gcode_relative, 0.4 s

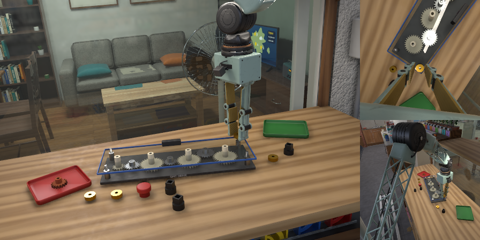R 665 420 73, 0 0 -100, 96 27 0, 37. Base. Camera -226 816 495, 91 -22 -36, -26 -96 -7

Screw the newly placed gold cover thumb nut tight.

G91 G1 X-0.1 Y-0.7 Z0.1 A0.2 B-0.4 C35.4 S36.6
